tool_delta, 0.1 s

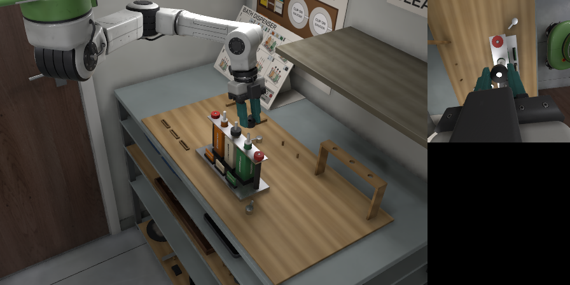R 107 710 1024, 14 97 -21, -85 1 -52, 33. Base. Camera 950, 0 61 79, 100 0 0

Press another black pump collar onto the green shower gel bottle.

R501503512500500500489 B500500500
